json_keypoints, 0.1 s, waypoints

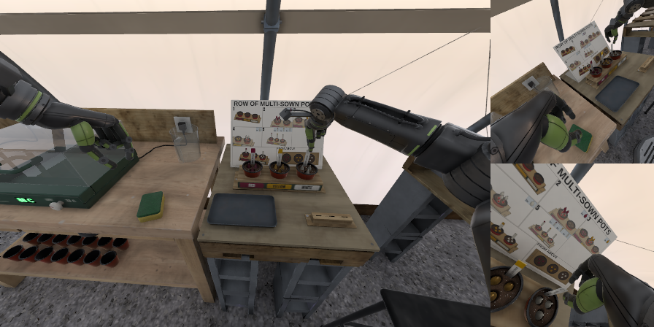R 654 -205 161, 6 -17 -98, 99 -11 8, 9, tips 15 30 124, 15 64 125, 7 43 72, -10 41 65, -22 40 58. L 403 306 253, -10 -24 -97, -94 34 1, 12, tips 15 -28 124, 15 -66 125, 6 -43 75, -10 -40 66, -21 -39 60. Base. Camera 112 4 462, 81 5 -59, 6 -100 0
{"right": {"points": [646.3, -184.2, 278.6, 639.9, -203.5, 159.5, 668.2, -206.7, 161.9], "thumb": [14.9, 29.9, 124.1], "index": [15.2, 63.9, 125.2], "middle": [6.6, 43.0, 71.5], "ring": [-9.8, 40.6, 64.7], "little": [-21.7, 39.9, 57.9]}, "left": {"points": [414.8, 335.1, 368.6, 388.1, 311.5, 252.9, 418.0, 300.5, 252.6], "thumb": [14.8, -27.7, 123.9], "index": [15.3, -65.9, 125.3], "middle": [6.0, -43.2, 74.6], "ring": [-10.1, -40.0, 65.9], "little": [-21.3, -38.8, 59.8]}, "base": [0.0, 0.0, 0.000]}

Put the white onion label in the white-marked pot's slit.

{"right": {"points": [608.4, -218.4, 302.6, 601.3, -238.7, 183.7, 629.6, -239.1, 185.4], "thumb": [14.9, 29.8, 124.1], "index": [15.0, 64.4, 124.9], "middle": [6.6, 42.9, 72.9], "ring": [-9.8, 40.6, 65.8], "little": [-21.7, 39.9, 58.8]}, "left": {"points": [414.8, 335.4, 368.5, 388.3, 311.4, 253.0, 417.4, 300.7, 252.6], "thumb": [15.5, -28.5, 123.9], "index": [14.6, -65.4, 125.6], "ring": [-9.9, -39.9, 65.8], "little": [-20.6, -39.1, 59.4]}, "base": [0.1, 0.9, -0.001]}
